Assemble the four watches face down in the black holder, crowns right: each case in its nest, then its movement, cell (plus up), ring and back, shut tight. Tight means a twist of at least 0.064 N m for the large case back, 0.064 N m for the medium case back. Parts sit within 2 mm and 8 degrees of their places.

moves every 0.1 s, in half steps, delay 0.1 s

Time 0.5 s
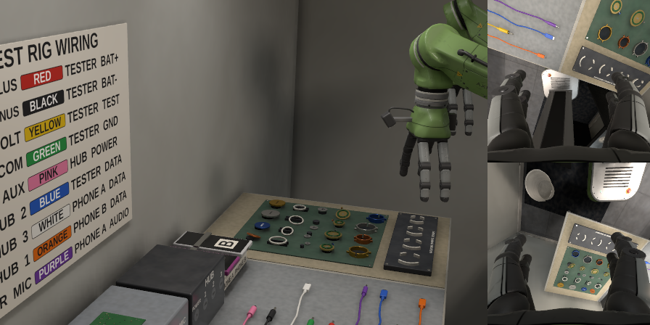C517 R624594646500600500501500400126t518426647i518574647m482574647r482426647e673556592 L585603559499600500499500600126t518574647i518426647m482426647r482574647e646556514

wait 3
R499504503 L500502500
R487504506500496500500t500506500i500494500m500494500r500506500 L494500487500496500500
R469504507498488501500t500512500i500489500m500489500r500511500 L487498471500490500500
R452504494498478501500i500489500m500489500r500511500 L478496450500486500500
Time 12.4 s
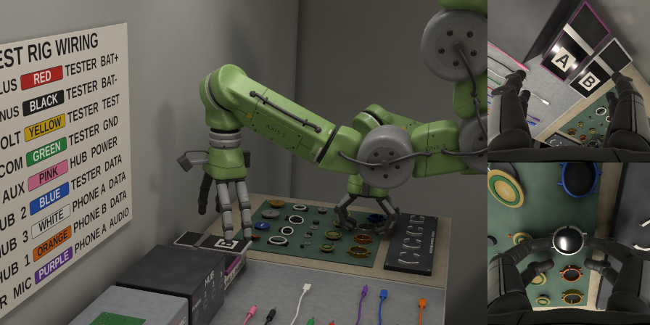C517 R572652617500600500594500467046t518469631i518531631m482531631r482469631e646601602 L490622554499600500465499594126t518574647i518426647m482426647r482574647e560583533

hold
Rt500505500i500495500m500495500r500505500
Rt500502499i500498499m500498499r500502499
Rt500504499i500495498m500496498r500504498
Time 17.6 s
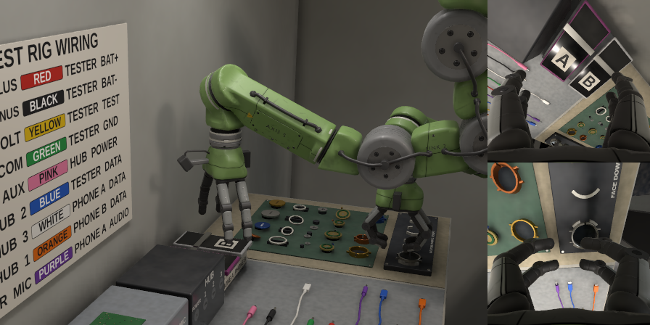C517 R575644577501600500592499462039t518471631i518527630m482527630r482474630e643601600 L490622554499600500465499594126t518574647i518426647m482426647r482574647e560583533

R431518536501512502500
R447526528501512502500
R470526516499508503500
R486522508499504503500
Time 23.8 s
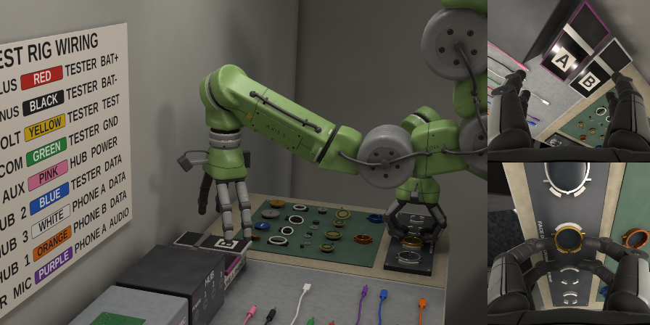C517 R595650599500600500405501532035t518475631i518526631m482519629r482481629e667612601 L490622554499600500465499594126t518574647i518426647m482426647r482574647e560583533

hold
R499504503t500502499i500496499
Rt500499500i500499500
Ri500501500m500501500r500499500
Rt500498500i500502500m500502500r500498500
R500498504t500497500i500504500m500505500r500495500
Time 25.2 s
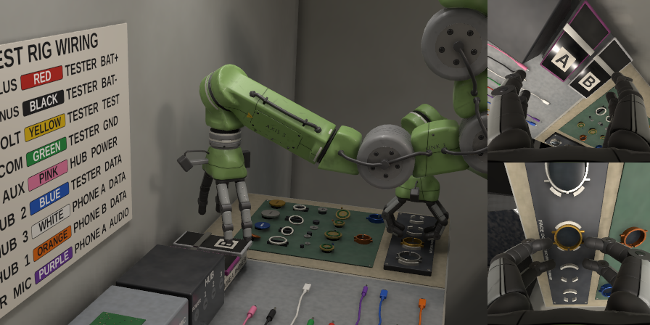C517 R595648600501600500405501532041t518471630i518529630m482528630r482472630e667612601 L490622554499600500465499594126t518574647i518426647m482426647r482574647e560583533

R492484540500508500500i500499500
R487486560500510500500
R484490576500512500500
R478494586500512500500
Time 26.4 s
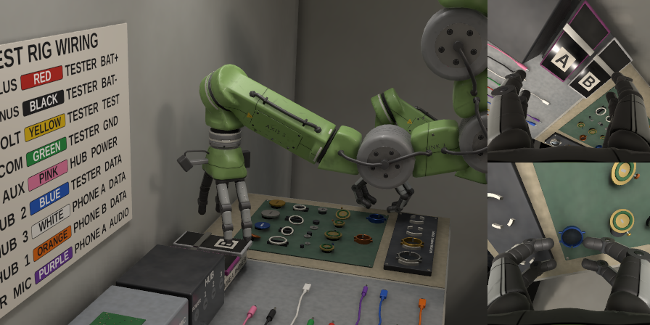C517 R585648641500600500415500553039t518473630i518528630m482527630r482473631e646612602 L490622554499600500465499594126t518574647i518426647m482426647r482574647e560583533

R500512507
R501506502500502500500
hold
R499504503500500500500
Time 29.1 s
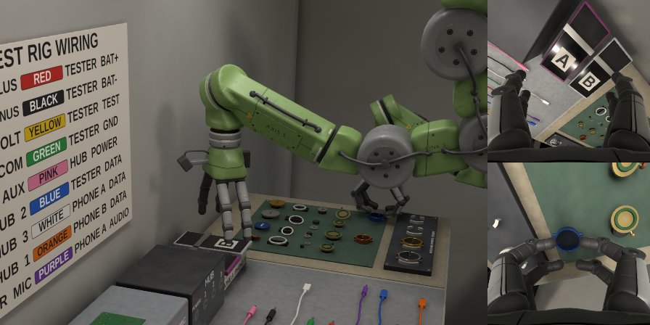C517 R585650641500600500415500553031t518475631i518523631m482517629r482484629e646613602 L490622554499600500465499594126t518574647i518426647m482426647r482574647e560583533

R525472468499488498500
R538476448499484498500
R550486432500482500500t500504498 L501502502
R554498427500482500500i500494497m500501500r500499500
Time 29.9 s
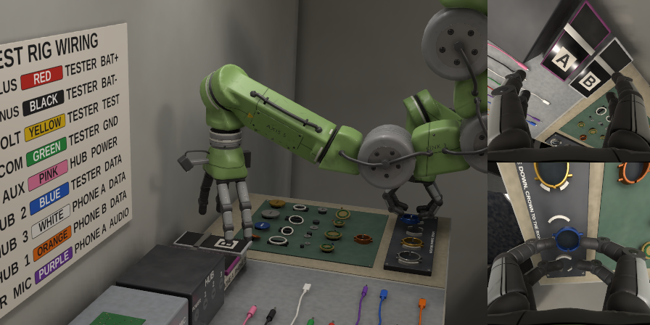C517 R601645620499600501406499534031t518476631i518523631m482518629r482484629e668610593 L490622553499600500465499594126t518574647i518426647m482426647r482574647e560583533

R502514496t500502499
Rm500501500r500499500
R501504502i500497499r500498500
Rr500499500
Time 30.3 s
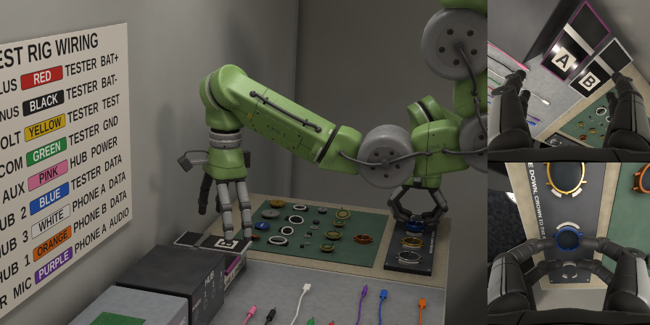C517 R601647619500600500405500532031t518475631i518523631m482519630r482483630e669610593 L490622553499600500465499594126t518574647i518426647m482426647r482574647e560583533

Rt500504498i500494498m500499499r500501499
R498506504m500498499r500503499
R498508504t500506498i500492497m500496499r500504499
R499510503
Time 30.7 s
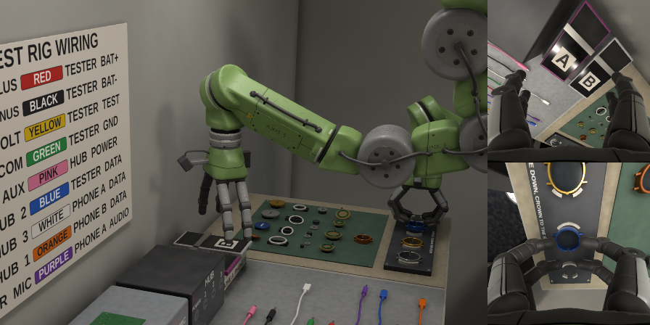C517 R601648619500600500405500532031t518476631i518523631m482518629r482484629e669610593 L490622553499600500465499594126t518574647i518426647m482426647r482574647e560583533

R499512503
R500512504t500505498m500500501
R502510503i500493498m500501501r500499501
R501508502t500504498i500494498m500502501r500498501
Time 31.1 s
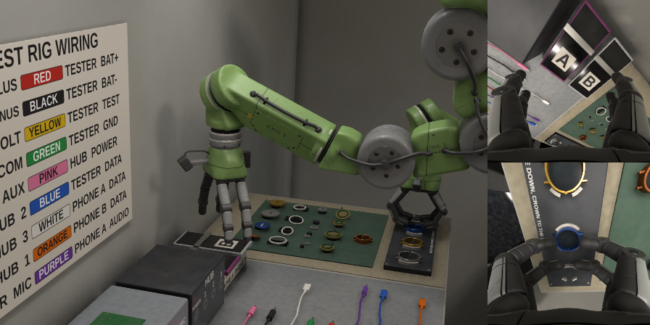C517 R601649619500600500405500532031t518476631i518523631m482516629r482486628e669611593 L490622553499600500465499594126t518574647i518426647m482426647r482574647e560583533

Rt500503499m500502501
Ri500495498m500502501r500498501
Rm500502501r500498501
Rt500502499i500496499m500501500
R499504503t500501500i500499500r500500499
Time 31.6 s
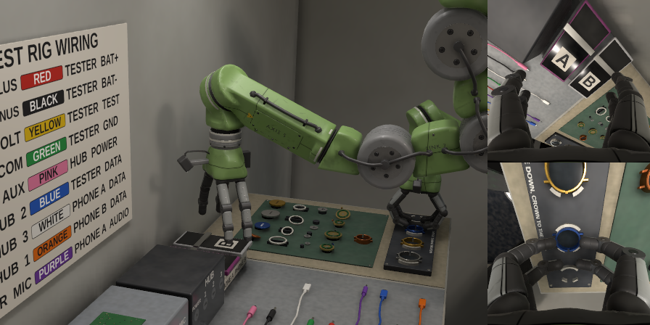C517 R601650619500600500405500532031t518476631i518523631m482518630r482483630e669611593 L490622553499600500465499594126t518574647i518426647m482426647r482574647e560583533

R499506503t500499500i500501500r500501499
Ri500502500r500500499
R499504503t500498500i500503500m500502500r500498500
R499498503t500497500i500503500m500503500r500497500e503492501
R499492503t500494500i500505500m500507500r500492501
Rt500497499i500503499m500507500r500492501
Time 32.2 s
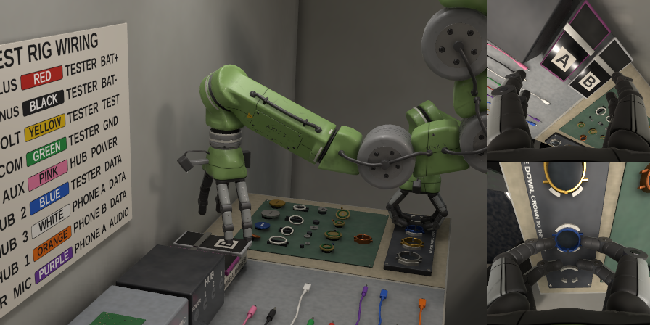C517 R601649619500600500405500532036t518473631i518526631m482520630r482482629e669610593 L490622553499600500465499594126t518574647i518426647m482426647r482574647e560583533

Rt500500499i500501499r500493501
hold
Rt500502500
R499500503t500503500i500498500m500499500r500500501e495512503
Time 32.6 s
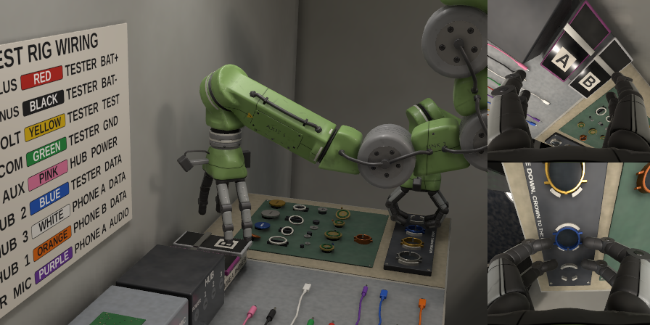C517 R601649619500600500405500532039t518472630i518528631m482526630r482474630e669610593 L490622553499600500465499594126t518574647i518426647m482426647r482574647e560583533

R488488500500498500500
R471478495500494500500r500501500
R443478488500490500500
R420486481498488501500m500500501
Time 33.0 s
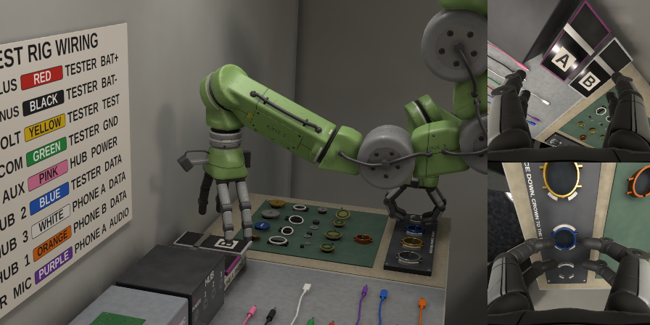C517 R597645617500600501405500530035t518475630i518526631m482526630r482474631e663610596 L490622554499600500465499594126t518574647i518426647m482426647r482574647e560583533

R403496476498486501500
R397506474498484501500
R408518477498484501500
R428524483498488501500
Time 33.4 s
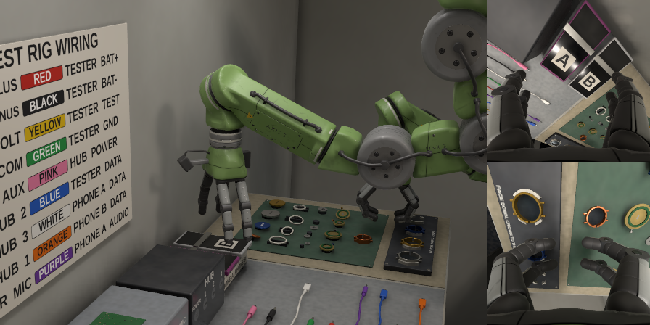C517 R577645612501600500402500519035t518475630i518526631m482526631r482475630e646611602 L490622554499600500465499594126t518574647i518426647m482426647r482574647e560583533

R457526491498492501500
R480524498499494503500
Re508474497
hold
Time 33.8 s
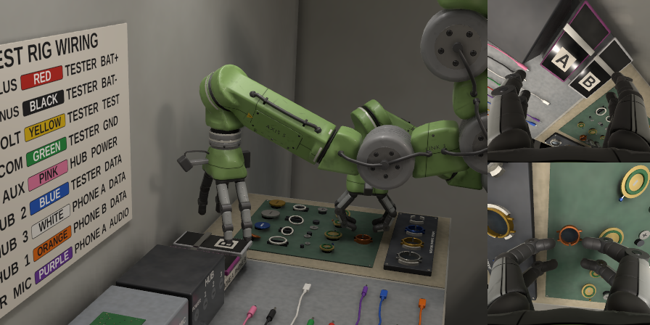C517 R569649610500600500401500514035t518475630i518526631m482526631r482475630e641613602 L490622553499600500465499594126t518574647i518426647m482426647r482574647e560583533

R499502503
hold
R499506503
R499512503
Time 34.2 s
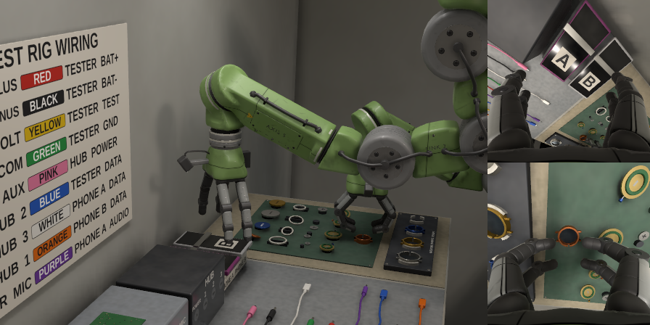C517 R569649610500600500401500514035t518475630i518526631m482526631r482475630e641613602 L490622553499600500465499594126t518574647i518426647m482426647r482574647e560583533

R500518500499502498500
R501518502
R501516502
hold
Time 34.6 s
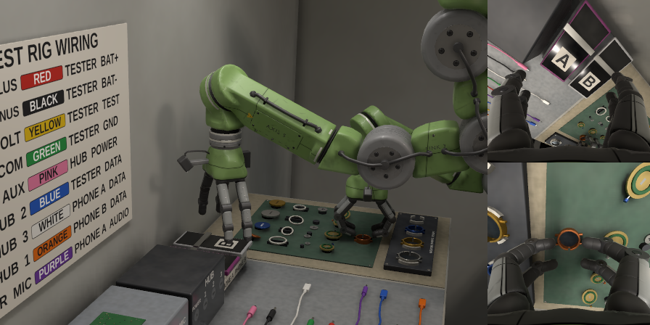C517 R569652610500600500401500515035t518475630i518526631m482526631r482475630e641614602 L490622553499600500465499594126t518574647i518426647m482426647r482574647e560583533

hold
hold
R499504503t500504500i500495500m500495500r500505500
hold
Rt500504500i500495500m500495500r500505500
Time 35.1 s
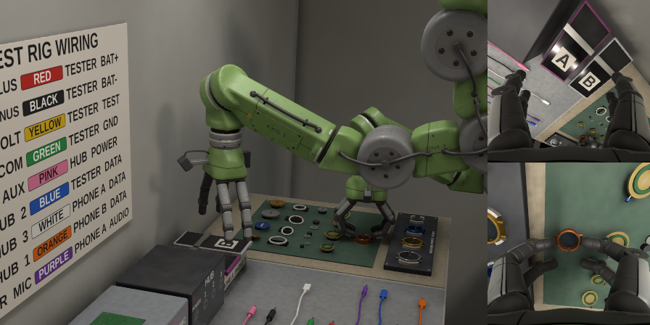C517 R569653610500600500401500515029t518477631i518523631m482523631r482478630e641614602 L490622553499600500465499594126t518574647i518426647m482426647r482574647e560583533

Rt500500501i500499500m500496500r500504500
Rt500500499i500497498m500497498r500502499
Rt500501498i500494497m500496497r500504498
R499500503i500495498
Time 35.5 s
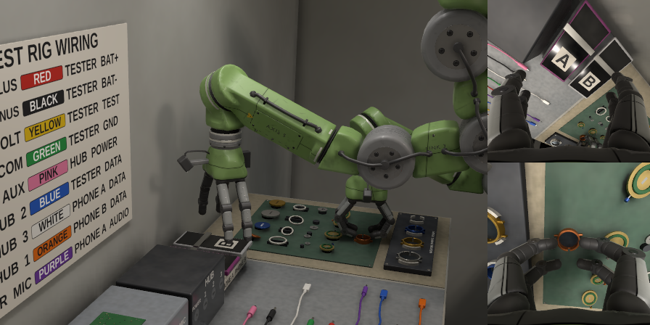C517 R569652610500600500401500515028t518477630i518521630m482518629r482481630e641614602 L490622553499600500465499594126t518574647i518426647m482426647r482574647e560583533

R499492503t500504499i500494499m500496499r500504499
R503482505
R511478510500502500500t500505499
R526476519500504500500i500494498m500498500
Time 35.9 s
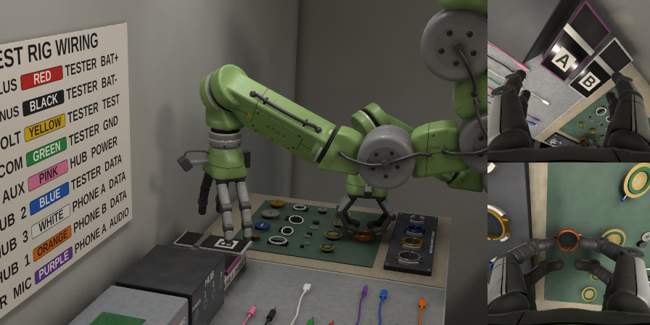C517 R570649610500600500401500515027t518478631i518521631m482515628r482485629e642613602 L490622553499600500465499594126t518574647i518426647m482426647r482574647e560583533

R543478532500506500500i500493497r500501500
R558482544500508500500
R570488553500510500500
R578492558500510500500
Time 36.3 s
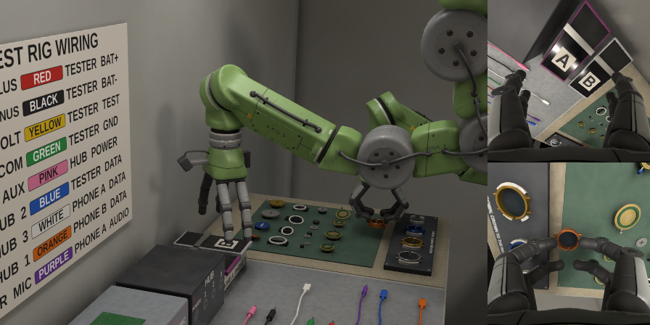C517 R581644618499600499402500520027t518478631i518521631m482514628r482486629e651610600 L490622553499600500465499594126t518574647i518426647m482426647r482574647e560583533

R582498560501510497500i500494498m500501501r500499500
R581504558501510497500t500503498i500495498m500502501
R577510556502510499500r500498501
R568514550502510499500i500496499m500502501
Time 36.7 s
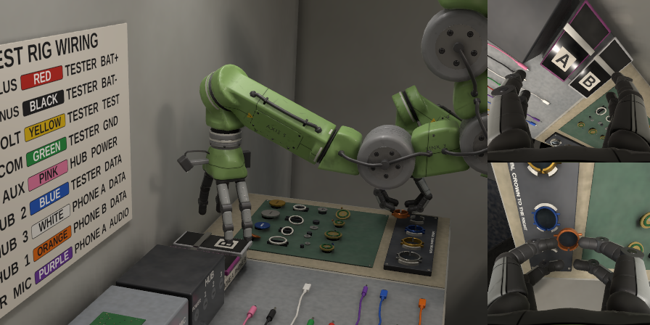C517 R598644630499600499404499528027t518478631i518521631m482515629r482485629e660609594 L490622553499600500465499594126t518574647i518426647m482426647r482574647e560583533

R556518541502508499500
R540518530501506497500i500495498
R522518520501504497500m500499500
R509516511t500503499i500494497m500499499r500501499
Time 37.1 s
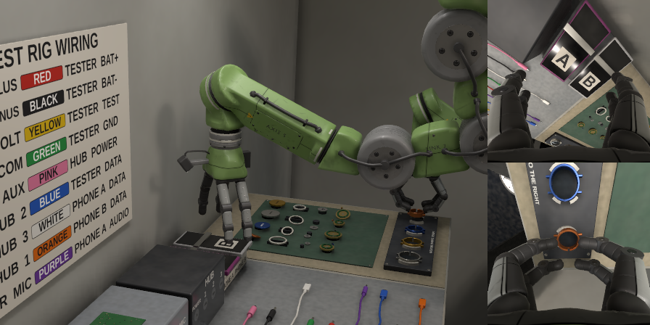C517 R607646636500600500405500532027t518478630i518521631m482516630r482484629e661609589 L490622553499600500465499594126t518574647i518426647m482426647r482574647e560583533

Rt500504499i500493497m500498499
Rr500502499
hold
hold
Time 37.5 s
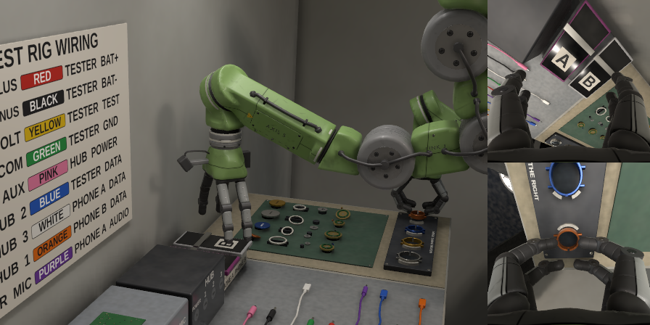C517 R607647636500600500405500532027t518478631i518521631m482514629r482485628e661610589 L490622553499600500465499594126t518574647i518426647m482426647r482574647e560583533

R502506503500502500500
R500508504500504500500t500503498i500495497m500501500r500499500
R499510503i500496498m500502500r500498501
R499512503e505496497
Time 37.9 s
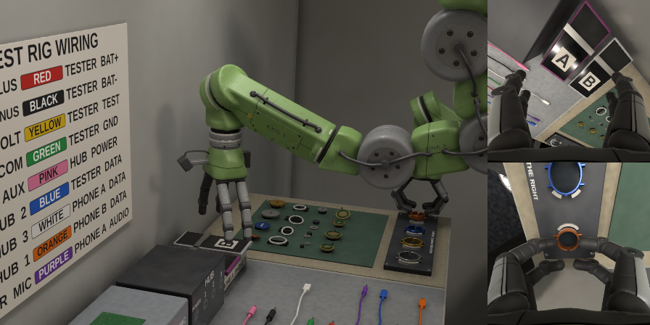C517 R607648637500600500406500534027t518478631i518521631m482515629r482485629e661610589 L490622553499600500465499594126t518574647i518426647m482426647r482574647e560583533

R499512503t500503499e505496497
R499510503t500504499i500494498m500499500r500501500e503498498
Rt500504498i500493497r500502499
Rt500506498i500492497m500496499r500503499
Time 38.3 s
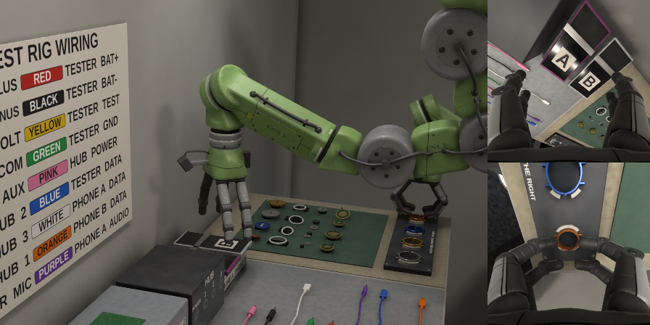C517 R607650637500600500406500534027t518478631i518521631m482515629r482485629e662610588 L490622553499600500465499594126t518574647i518426647m482426647r482574647e560583533

hold
Rt500505498m500498500
Rt500504498i500494498m500500501r500500501
R501504502t500501499i500498499m500501500r500499500
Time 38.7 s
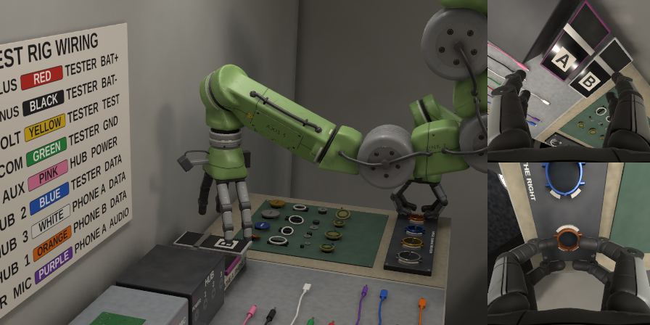C517 R607650637500600500406500534027t518478631i518521631m482513629r482487628e662610588 L490622553499600500465499594126t518574647i518426647m482426647r482574647e560583533

R501506502t500499500i500501500m500502500
Rt500498500m500502500r500498500
R499504503t500497500i500503500m500503500r500497500
R499498503t500497500i500503500m500503500r500496500
R499492503t500496500i500505500m500509501r500492501
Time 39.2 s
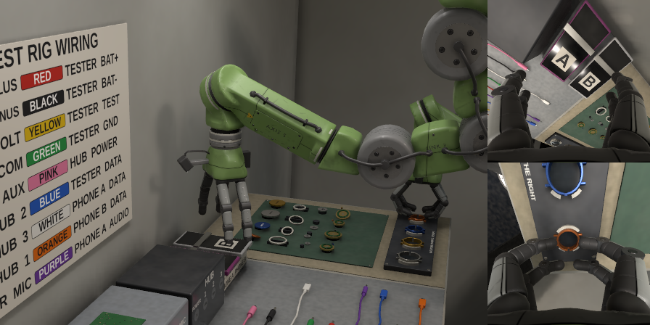C517 R607650637500600500406500534031t518476631i518523631m482515629r482485629e662610588 L490622553499600500465499594126t518574647i518426647m482426647r482574647e560583533

Rt500499499i500502499r500492501
R499500503498500501500m500507502
Rt500501500m500504501r500496501
Rt500501500
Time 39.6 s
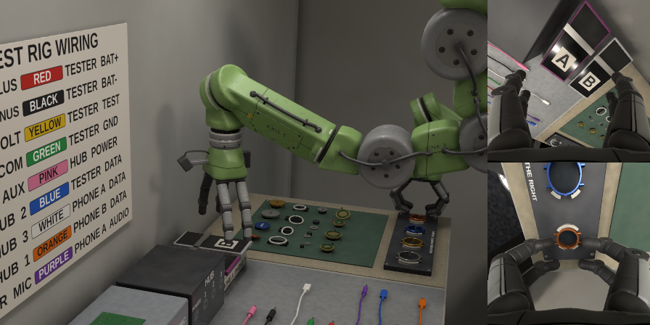C517 R607648637500600500406500534035t518474630i518525630m482523630r482477630e662609588 L490622553499600500465499594126t518574647i518426647m482426647r482574647e560583533

R498502501500498500500t500502500i500499500m500500501r500500501
R490494499500490500500
R478488495500478500500m500499500
R458486489500458500500
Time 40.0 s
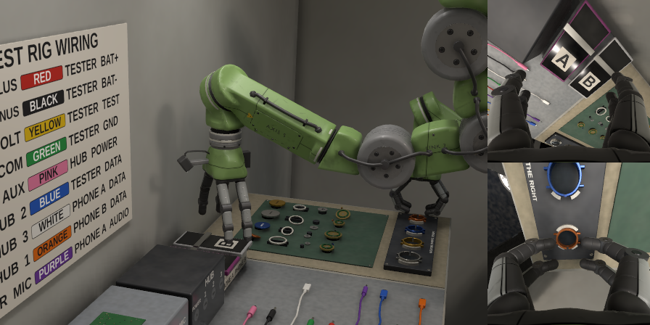C517 R606647636500600500404500529032t518476630i518525630m482524631r482476630e661609590 L490622553499600500465499594126t518574647i518426647m482426647r482574647e560583533

R440488483500442500500
R424490476500432500500
R416492470498428501500
R412496468498424501500
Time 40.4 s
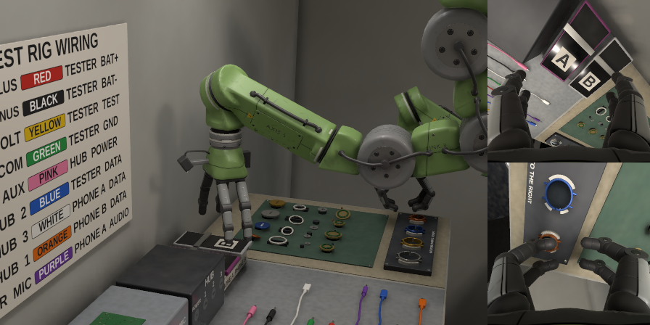C517 R595645632500600500400500493032t518476630i518524630m482523631r482476631e657608596 L490622553499600500465499594126t518574647i518426647m482426647r482574647e560583533

R411498466498424501500
R410500464498424501500
R410502461498424501500
R413506462499424503500
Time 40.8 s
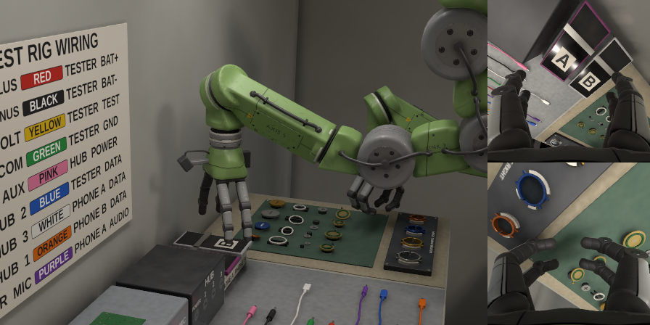C517 R576643624501600500419501442032t518476630i518524630m482523631r482476631e645606602 L490622553499600500465499594126t518574647i518426647m482426647r482574647e560583533

R415508461499424503500
R417512462498424501500
R423514463498426501500
R438518468499432503500
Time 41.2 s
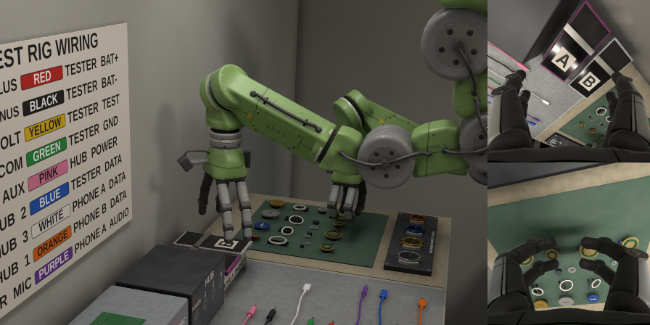C517 R558645616501600500462501408032t518476630i518524630m482523631r482476631e630604604 L490622553499600500465499594126t518574647i518426647m482426647r482574647e560583533

R454520475499442503500
R473520486498460501500
R487516494498478501500
R496510500499490503500
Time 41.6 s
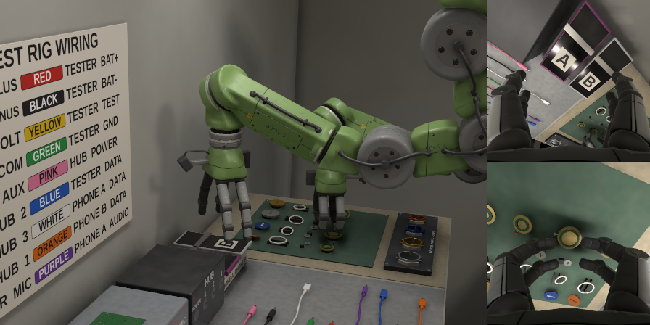C517 R548648609501600500504500400032t518476630i518524630m482523631r482476631e622603603 L490622553499600500465499594126t518574647i518426647m482426647r482574647e560583533

hold
hold
R501504502
hold
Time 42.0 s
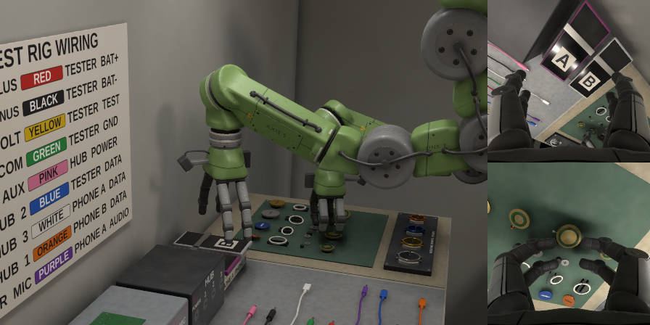C517 R547649609500600500507500400032t518476630i518524630m482523631r482476631e622604603 L490622553499600500465499594126t518574647i518426647m482426647r482574647e560583533

R501512502
R499518503
R499518503
R499512503
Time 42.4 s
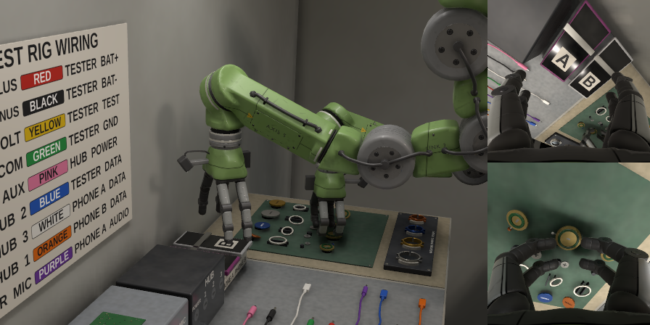C517 R548651609500600500507500400032t518476630i518524630m482523631r482476631e623604603 L490622553499600500465499594126t518574647i518426647m482426647r482574647e560583533

R501508502
hold
hold
hold
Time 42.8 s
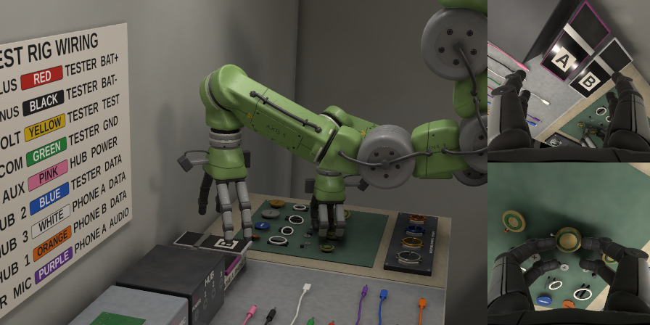C517 R548652609500600500507500400032t518476630i518524630m482523631r482476631e623605603 L490622553499600500465499594126t518574647i518426647m482426647r482574647e560583533

Rt500504500i500495500m500495500r500505500
hold
Rt500504500m500495500r500505500
Rt500498500i500500501m500499500r500501500
Rt500500499i500497499m500498499r500502499
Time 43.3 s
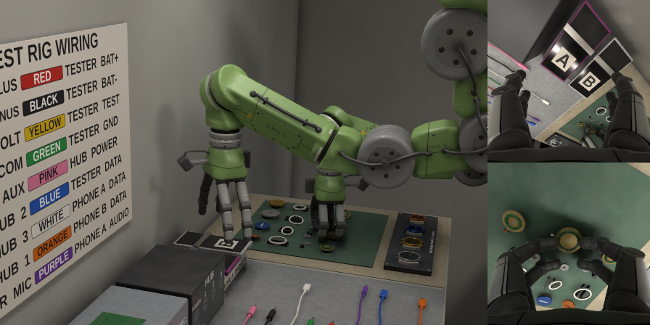C517 R548652609500600500507500400026t518479631i518521631m482519631r482481631e623605603 L490622553499600500465499594126t518574647i518426647m482426647r482574647e560583533

R499504503t500502499i500495498m500496498r500504498
R499500503t500504499i500494498m500495498r500505498
R499492503i500494498
R504482500t500505498i500493498m500497499r500503499
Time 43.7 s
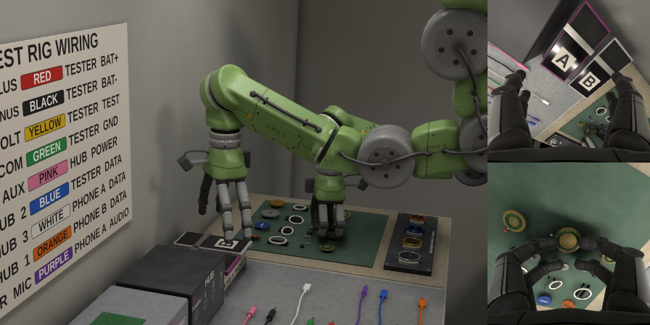C517 R548651609500600500507500400026t518478631i518521630m482515629r482485629e623605603 L490622553499600500465499594126t518574647i518426647m482426647r482574647e560583533

R510476494
R522476479
R539478464
R554484450499500498500
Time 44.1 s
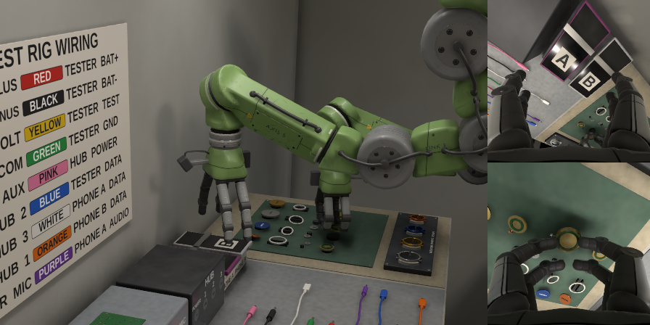C517 R551646606499600500507500400026t518479631i518521631m482513628r482487628e625604603 L490622554499600500465499594126t518574647i518426647m482426647r482574647e560583533

R564488439
R570494435
R574498433
R571504432e559498501
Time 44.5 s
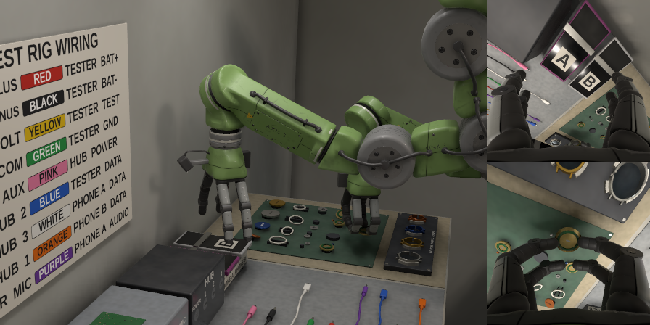C517 R567643591499600500507500400026t518479631i518521631m482513628r482487628e640604600 L490622553499600500465499594126t518574647i518426647m482426647r482574647e560583533

R568508435e554498507
R561512443e545502508
R550518455e532506511
R535520469
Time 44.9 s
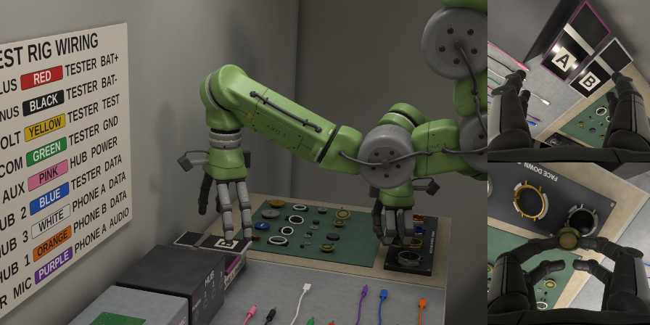C517 R580645578500600501507501400026t518479631i518521631m482513628r482487628e650605602 L490622553499600500465499594126t518574647i518426647m482426647r482574647e560583533

R520518483
R507514493
R502508499497500499500
hold
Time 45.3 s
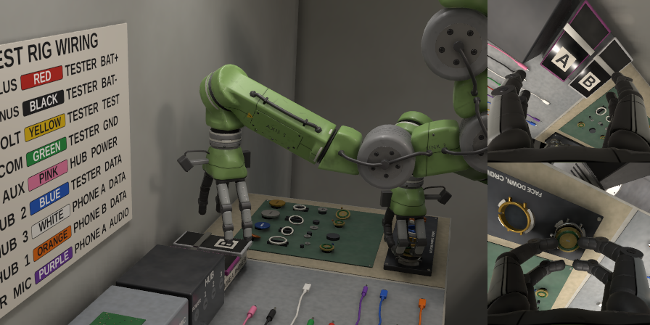C517 R582647576500600500507500400026t518479631i518521631m482513628r482487628e652606603 L490622553499600500465499594126t518574647i518426647m482426647r482574647e560583533

hold
R500504504
R499508503500502500500
R499508503
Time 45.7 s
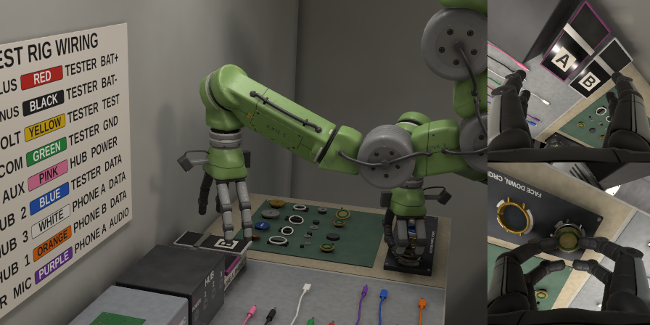C517 R583648576500600499506499400026t518479631i518521631m482513628r482487628e652606603 L490622553499600500465499594126t518574647i518426647m482426647r482574647e560583533

R499508503500502500500
R500508504
R499508503
hold
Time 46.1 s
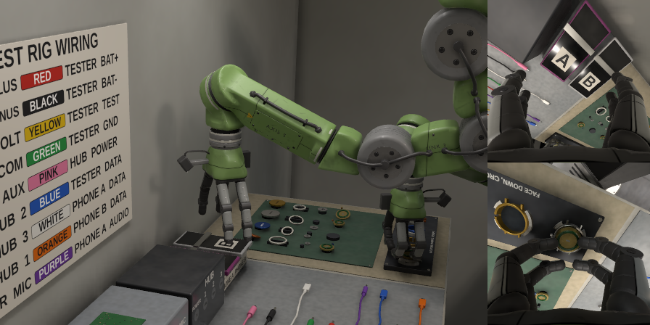C517 R582649576500600500505500400026t518479631i518521631m482513628r482487628e652607603 L490622553499600500465499594126t518574647i518426647m482426647r482574647e560583533

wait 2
Rt500502499i500496499
R501504502t500500501i500499500
Rt500499500i500501500m500501500r500499500
Rt500498500i500502500m500502500r500498500
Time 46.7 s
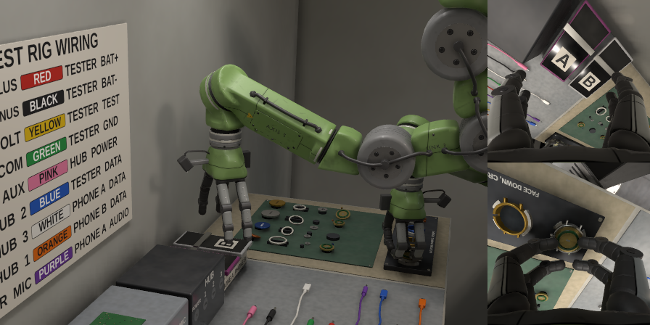C517 R583649576500600500506500400025t518479631i518520631m482513628r482487628e652607603 L490622553499600500465499594126t518574647i518426647m482426647r482574647e560583533

R499498503t500497500i500504500m500505501r500495501
R499492503t500497499i500504499m500509501r500491501
Rm500509502r500491502
hold
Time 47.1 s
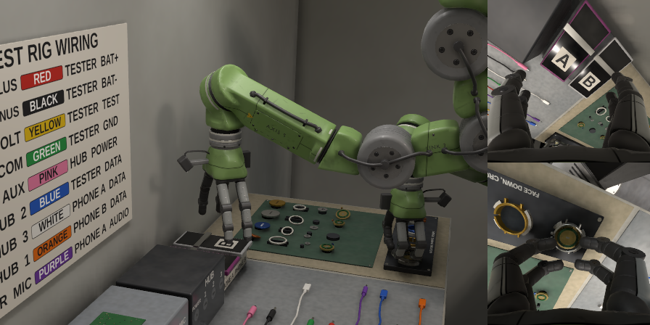C517 R582648575500600499506499400032t518475631i518524631m482519629r482481629e652606603 L490622553499600500465499594126t518574647i518426647m482426647r482574647e560583533

hold
hold
R495494515500494500500t500503500i500497500m500499500r500502500
R489486528500486500500t500505499i500497499m500497499r500503499
